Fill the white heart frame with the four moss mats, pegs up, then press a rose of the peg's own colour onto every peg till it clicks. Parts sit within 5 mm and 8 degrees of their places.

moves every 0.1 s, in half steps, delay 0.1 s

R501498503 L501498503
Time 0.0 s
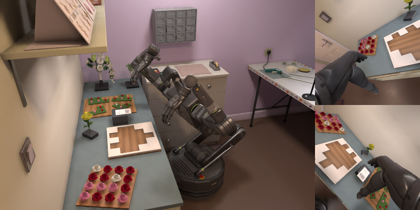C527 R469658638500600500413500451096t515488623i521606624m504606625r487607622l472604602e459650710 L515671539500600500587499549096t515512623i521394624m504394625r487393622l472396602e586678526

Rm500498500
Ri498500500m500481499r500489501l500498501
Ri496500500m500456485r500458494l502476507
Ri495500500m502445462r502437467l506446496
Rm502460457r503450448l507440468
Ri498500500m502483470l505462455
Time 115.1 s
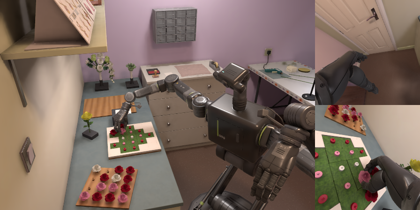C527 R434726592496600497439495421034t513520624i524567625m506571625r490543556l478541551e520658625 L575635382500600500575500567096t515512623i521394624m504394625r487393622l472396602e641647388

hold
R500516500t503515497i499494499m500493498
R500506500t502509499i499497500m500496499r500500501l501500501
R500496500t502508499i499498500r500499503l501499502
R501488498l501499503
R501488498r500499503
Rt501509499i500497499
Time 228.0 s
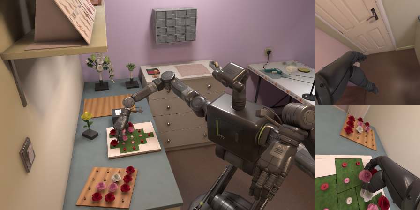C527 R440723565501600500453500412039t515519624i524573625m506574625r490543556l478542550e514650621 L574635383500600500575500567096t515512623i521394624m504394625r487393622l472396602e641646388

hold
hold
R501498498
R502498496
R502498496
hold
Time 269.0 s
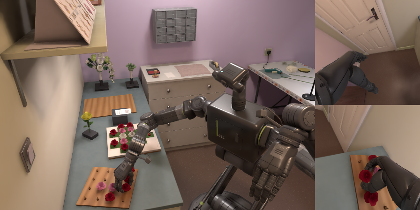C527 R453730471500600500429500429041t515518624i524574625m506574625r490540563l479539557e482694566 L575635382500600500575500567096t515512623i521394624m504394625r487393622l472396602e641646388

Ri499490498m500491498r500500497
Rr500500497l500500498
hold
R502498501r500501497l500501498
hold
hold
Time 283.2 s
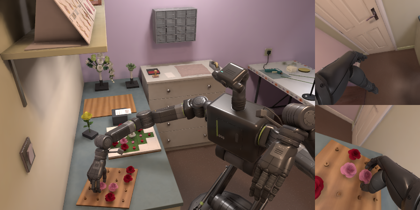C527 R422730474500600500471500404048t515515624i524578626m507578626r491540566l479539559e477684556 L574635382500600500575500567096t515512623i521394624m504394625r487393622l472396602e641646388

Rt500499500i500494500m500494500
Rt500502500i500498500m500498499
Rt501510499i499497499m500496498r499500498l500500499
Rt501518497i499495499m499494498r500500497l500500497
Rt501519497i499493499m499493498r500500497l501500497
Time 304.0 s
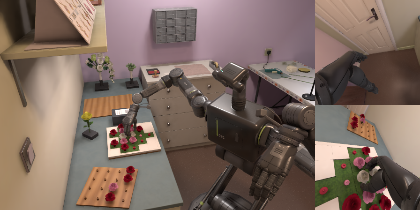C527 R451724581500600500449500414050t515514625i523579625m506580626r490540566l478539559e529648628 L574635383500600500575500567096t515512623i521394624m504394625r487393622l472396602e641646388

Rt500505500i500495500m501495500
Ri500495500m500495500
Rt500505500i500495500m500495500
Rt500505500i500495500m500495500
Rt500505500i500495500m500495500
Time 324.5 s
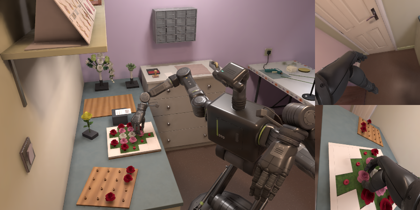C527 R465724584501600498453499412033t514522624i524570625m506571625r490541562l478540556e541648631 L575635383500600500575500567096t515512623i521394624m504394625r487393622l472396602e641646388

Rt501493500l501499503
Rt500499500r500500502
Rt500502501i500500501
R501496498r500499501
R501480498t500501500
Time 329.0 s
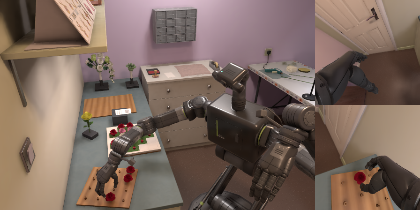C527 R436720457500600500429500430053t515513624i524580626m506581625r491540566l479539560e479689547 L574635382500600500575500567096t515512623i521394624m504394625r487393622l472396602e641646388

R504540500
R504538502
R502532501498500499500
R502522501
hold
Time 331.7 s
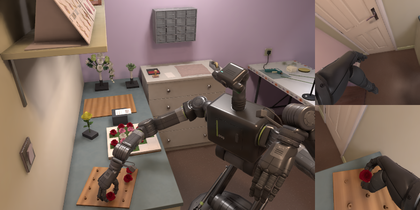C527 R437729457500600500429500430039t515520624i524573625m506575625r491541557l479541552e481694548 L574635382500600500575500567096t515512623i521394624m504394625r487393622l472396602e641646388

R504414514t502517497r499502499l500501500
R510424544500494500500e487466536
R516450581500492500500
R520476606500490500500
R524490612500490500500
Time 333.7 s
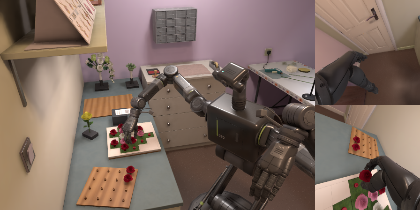C527 R457715549500600500451500413039t516520624i524573626m506575625r490543556l478542551e518640621 L575635382500600500575500567096t515512623i521394624m504394625r487393622l472396602e641646388

R507548522500496500500
R501532503
R500512500
R501500498
hold
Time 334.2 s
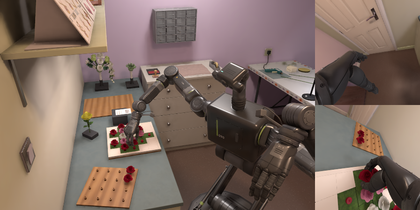C527 R458723554500600500453500412039t516520624i524573626m506575625r490543556l478542551e520642622 L574635382500600500575500567096t515512623i521394624m504394625r487393622l472396602e641646388

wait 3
R501498498
hold
R501498498
R501498498
hold
hold
R502504496
R501508494
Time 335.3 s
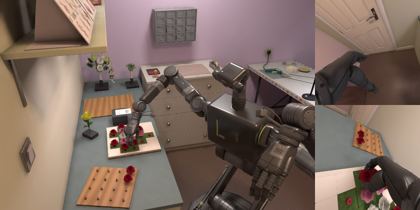C527 R458723553500600500453500412039t516520624i524573626m506575625r490543556l478542551e520642622 L574635382500600500575500567096t515512623i521394624m504394625r487393622l472396602e641646388

R500514496
R499516497
R500518500
R500516500
R502510501
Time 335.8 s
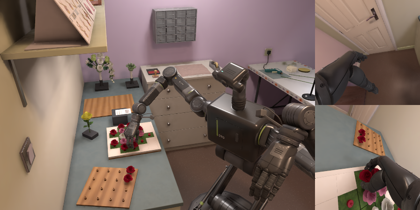C527 R458727552500600500453500412039t516519624i524573626m506575625r490543556l478542551e518643621 L574635382500600500575500567096t515512623i521394624m504394625r487393622l472396602e641646388

hold
hold
hold
R501502498t500509498i499496499m500496499
R501498498t500501500i500500501m500499500
R500492500t500499500i500501500m500501500
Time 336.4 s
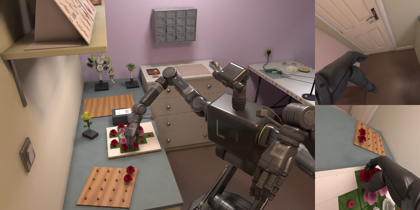C527 R458727552500600500453499412040t516518624i524573625m506575625r490543556l478542551e518643621 L575635382500600500575500567096t515512623i521394624m504394625r487393622l472396602e641646388

R502486501t500499500i500502500m500502500
hold
Rm500501500r500500501l500500501
Ri500501500m500499500r500498504l501498503
Rt499505500i500494500m500496500r500497510l501497508
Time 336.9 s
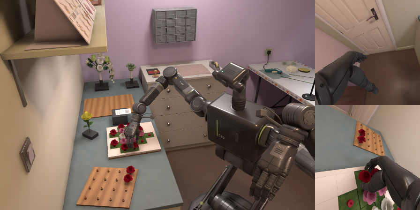C527 R458726552500600500453500412044t516517624i524575626m506577625r490543557l478542552e518643621 L575635382500600500575500567096t515512623i521394624m504394625r487393622l472396602e641646388

Rm500496500
Rt500505500i500494500m500496501
Rt500504499i499497499m500498500
Rt501516497i499491498m500493498r500501498l500500499
R500498500t502528492i498486496m499488495r500500497l501500497
Rt503531490i498485496m499486495r500500497
Rt503531490i498484496m499484495r500500497l501501497
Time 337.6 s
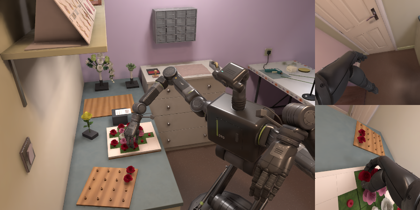C527 R458726552500600500453500412034t515522624i524569625m506573625r490540564l479539558e518643621 L574635382500600500575500567096t515512623i521394624m504394625r487393622l472396602e641646388

R500504500m500484494r500500497
R500514500r500500497l500500498
R500522500r500501497l500500498
R500532500
R502536501t503532489i498484495m500485495r500501497l500501498
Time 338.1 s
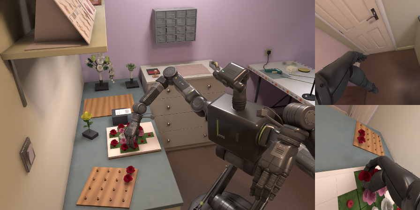C527 R458726552499600499453499412033t515522624i524568625m506572625r490540560l479540554e518643621 L575635382500600500575500567096t515512623i521394624m504394625r487393622l472396602e641646388

hold
Rt503530491i498486496m500487496r500501498l500501498
hold
Rt503528492i498488496r500502499
Rt502523495i498490498m500491498r500501500
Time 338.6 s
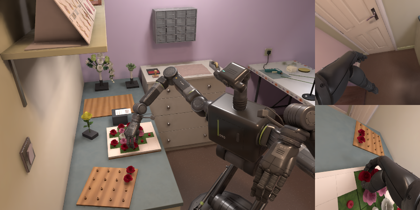C527 R458726552498600499452499412033t515521624i524567625m506572624r490543556l478541551e518643621 L575635382500600500575500567096t515512623i521394624m504394625r487393622l472396602e641646388

R501526503t502519496i498492498m500492498r500500501l501500501
R501518503t501517497i498493499m500493499
R502512501t501511499i499495499m500496500r500500502l500500502
R502504501t501509499i499497499m500497500r500499502l500499502
R502496501r500499503l500499502
R502490501l501499502
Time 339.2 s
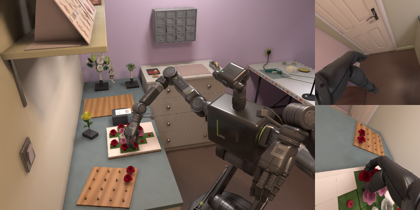C527 R458726552500600500453500412034t515521624i524569625m506572625r490542559l478540553e518643621 L575635382500600500575500567096t515512623i521394624m504394625r487393622l472396602e641647388

R500490500t501508499i499495499
hold
hold
hold
R502504501
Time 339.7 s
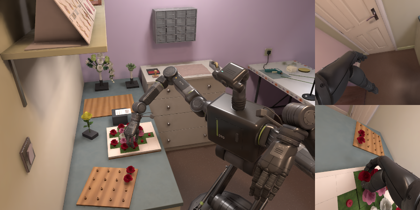C527 R458724552500600500453500412034t515521624i524569625m506572625r490541561l479540555e518643622 L575635383500600500575500567096t515512623i521394624m504394625r487393622l472396602e641646388

R502508501t500506499i500497499m500497499
Rt500502500i500499500m500499500
R500498500t500499500i500501500m500501500
R500480500t500499500i500501500
R500462496t500498500i500502500m500502500
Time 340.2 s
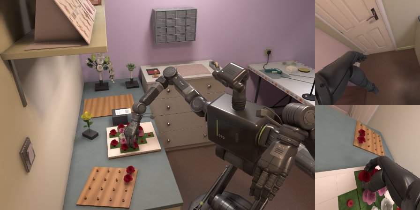C527 R458725552500600500453500412036t515520624i524570625m506573626r490541561l479540555e518643621 L575635382500600500575500567096t515512623i521394624m504394625r487393622l472396602e641646388

R500438479500508500500t500496500i500505500m500504500r500500501l500500501
R500428457500518500500t500493500i500510500m500508500r500500502l500500502
R500446423500524500500m500506500l500499503
R499476395501528498500r500500502
R499498379501530498500r500500502l500500502e418556463
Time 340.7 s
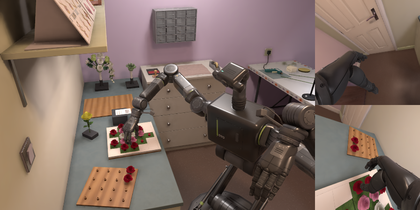C527 R457712542500600500443500418051t515513624i524579625m506580626r490541563l479539557e518638620 L575635383500600500575500567096t515512623i521394624m504394625r487393622l472396602e641646388

R497502378498532499500l500500502e412610462
R494498384497532501500r500500502
R494496388499532502500
R495496386499534502500r500499501e418676386
R496498384499532502500
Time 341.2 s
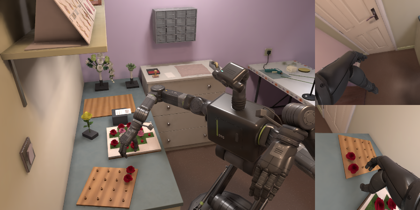C527 R456712512501600500423501436053t515513624i524580625m506581626r490541565l478539560e496667607 L574635383500600500575500567096t515512623i521394624m504394625r487393622l472396602e641646388

R498504381502532501500
R500514389502530501500
R501530421502522501500
R502542458499512502500
R501534489499506502500
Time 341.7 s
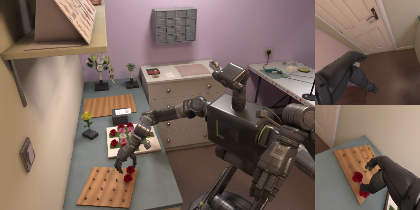C527 R455716487501600500410501457053t515513624i524580625m506581626r490540566l478539560e484693574 L574635382500600500575499567096t515512623i521394624m504394625r487393622l472396602e641646388

hold
R501502503500500500500
hold
hold
R502498501
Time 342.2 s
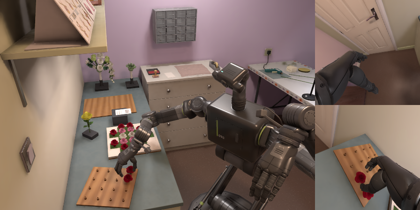C527 R455720487500600500409500458053t515513624i524580625m506581626r490540566l478539560e484695573 L575635382500600500575500567096t515512623i521394624m504394625r487393622l472396602e641646388

hold
R503496504
hold
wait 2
R500514500
R498528499
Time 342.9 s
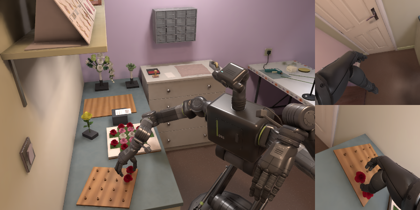C527 R455720487500600500409500458053t515513624i524580625m506581626r490540566l478539560e484695573 L574635382500600500575500567096t515512623i521394624m504394625r487393622l472396602e641646388

R499540497
R500538500
R502532501
R501522503
hold
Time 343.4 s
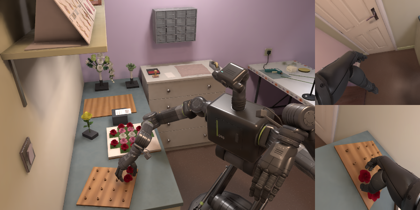C527 R455729486500600500409500458053t515513624i524580625m506581626r490540566l478539560e486698574 L574635382500600500575500567096t515512623i521394624m504394625r487393622l472396602e641646388

hold
hold
Rt500505500i500495500m500495500
hold
Rt500505500i500495500m500495500
Rt500504500i500495500m500495500
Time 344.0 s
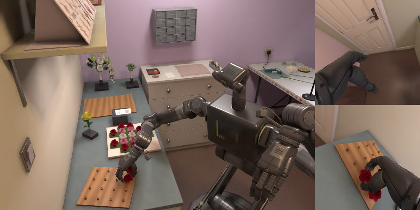C527 R455730486500600500409500458044t515517624i524576625m506576626r490540566l478539560e486698574 L574635382500600500575500567096t515512623i521394624m504394625r487393622l472396602e641646388

Rt500504500i500495500m500495500
Rt501500500i499500500m500499500
Rt501507499i499498500m500497499l500500499
Rt501514498i499495499m500494498r500500497l501500497
Rt501518496i499492498m500492497
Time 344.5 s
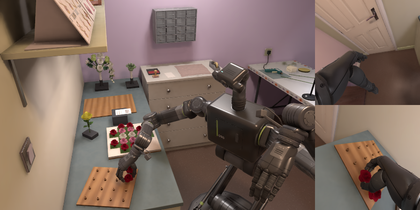C527 R455730486500600500409500458041t515518624i523574626m506574626r490540565l478539559e486698574 L574635382500600500575500567096t515512623i521394624m504394625r487393622l472396602e641646388

Rr500500497l501501497
Rt500518496i499490498m500490497r500500497l501501497
hold
Rr499500497l500500498
Rr499500497l500500498
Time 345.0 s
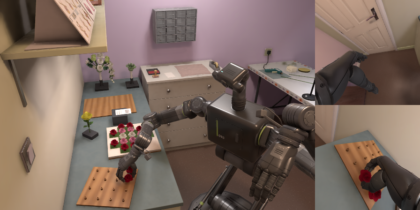C527 R455730486500600500409500458038t515520624i523573625m506573625r491540561l479540554e486698574 L574635382500600500575500567096t515512623i521394624m504394625r487393622l472396602e641646388

hold
Rr500501498l500501498
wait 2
R502480501r500501499l500501499
R501456503
R502424508500496500500
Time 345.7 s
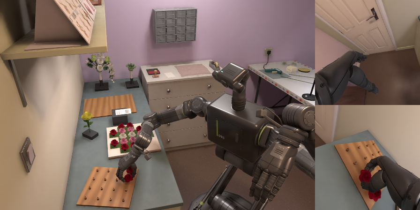C527 R455729487500600500409500458038t515520624i523573625m506573625r490541557l478541551e486698574 L574635382500600500575500567096t515512623i521394624m504394625r487393622l472396602e641646388

R504410522500490500500r500501499e486456513
R510426558500482500500
R514458593500478500500
R518486619500476500500
R519494621500476500500
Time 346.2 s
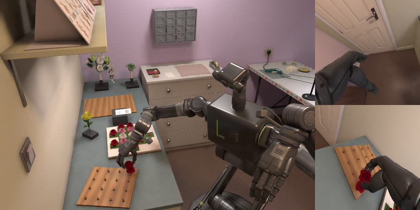C527 R456713494500600500413500450038t515520624i523573625m506573625r490542556l478542551e486687585 L574635382500600500575499567096t515512623i521394624m504394625r487393622l472396602e642646388

R519498612500478500500
R518496598500478500500
R517496595501478498500e584324563
R518496607501478498500e598342546
R519496617498478499500e605370533
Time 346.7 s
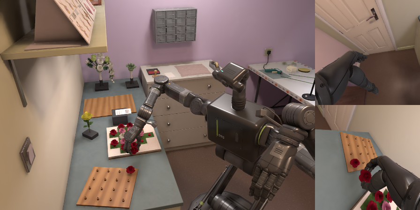C527 R461712524500600501426500432038t515520624i523573625m506573625r490542556l478542551e504649613 L574635382500600500575500567096t515512623i521394624m504394625r487393622l472396602e641646388

R518496619498478499500e602412530
R515496617499478502500e594464537
R514498614500478500500e589510545
R516502610500476500500
R520522603501476498500
